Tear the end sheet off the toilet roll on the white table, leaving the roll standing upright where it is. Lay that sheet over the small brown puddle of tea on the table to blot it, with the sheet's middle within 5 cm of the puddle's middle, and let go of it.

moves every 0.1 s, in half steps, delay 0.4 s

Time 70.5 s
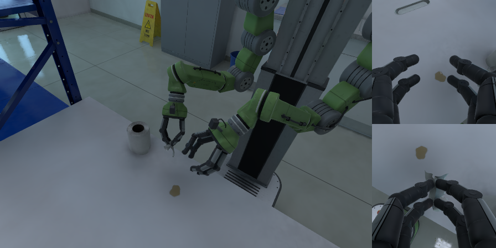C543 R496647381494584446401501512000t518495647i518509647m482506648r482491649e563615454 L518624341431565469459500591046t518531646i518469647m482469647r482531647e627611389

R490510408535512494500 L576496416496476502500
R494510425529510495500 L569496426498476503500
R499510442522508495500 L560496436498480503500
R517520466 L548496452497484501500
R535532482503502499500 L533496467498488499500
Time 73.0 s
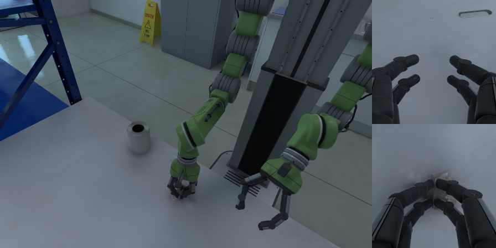C543 R508667345497599487404500526000t518495647i518509647m482506648r482491649e546608422 L548622307443562446431500573046t518531646i518469647m482469647r482531647e636612390

R504498500t500478500i500518500m500520499r500482498
R506498499t500471500i500527500m500528499r500473499
R507496500t500476500i500526501m500528500r500473500e501508498 Le498498499
R507496500i500514500m500515500r500486500
R507492500t500497500i500505500
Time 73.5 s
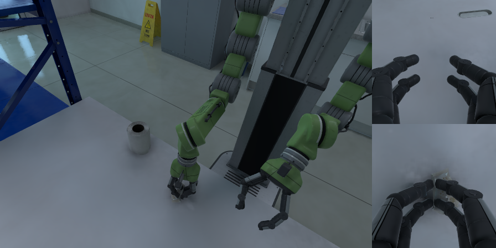C543 R508667345497599487404500526006t518488646i518510645m482509646r482490646e546608422 L548622307443562446431500573046t518531646i518469647m482469647r482531647e636612390

R508488498m500501500 L500496500499500502500
R507484500
R506478502
R506470506
R505462510
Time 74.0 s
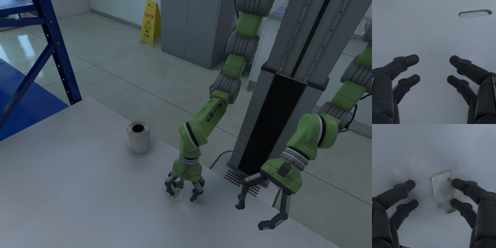C543 R510666345497599487404500526055t518464647i518535647m482535647r482465647e546609422 L548622306443562446431500573046t518531646i518469647m482469647r482531647e636612390

R504442519496500502500
R504426531492500502500
R502420542486500503500
R500424548485500505500
R497442541488500504500
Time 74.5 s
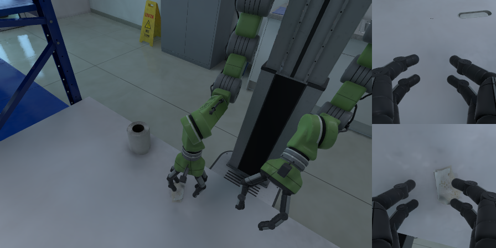C543 R511657347496599486404500526055t518464647i518535647m482535646r482465647e547609424 L548622306443562446431500573046t518531646i518469647m482469647r482531647e636612390

R499460528492500502500 L501500503
R499482513496500500500
R500494504
hold
L502498501
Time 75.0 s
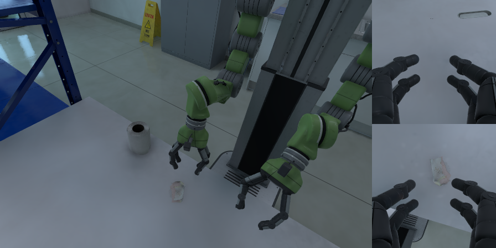C543 R511640356493596474404500526054t518464647i518535647m482535646r482465647e551609434 L548622307443562446431500573046t518531646i518469647m482469647r482531647e636612390

hold
hold
hold
hold
hold
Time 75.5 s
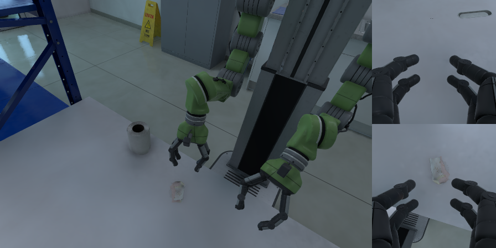C543 R511640356493596474404500526054t518464647i518535647m482535646r482465647e551609434 L548622306443562446431500573046t518531646i518469647m482469647r482531647e636612390

hold
hold
hold
hold
hold
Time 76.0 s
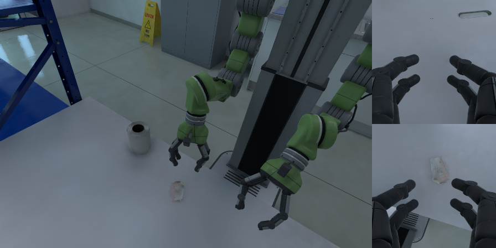C543 R511640356493596474404500526054t518464647i518535647m482535646r482465647e551609434 L548622306443562446431500573046t518531646i518469647m482469647r482531647e636612390

hold
hold
hold
hold
hold
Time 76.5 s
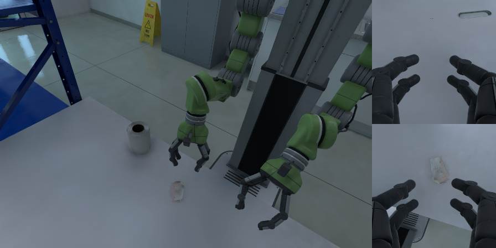C543 R511640356493596474404500526054t518464647i518535647m482535646r482465647e551609434 L548622307443562446431500573046t518531646i518469647m482469647r482531647e636612390

done
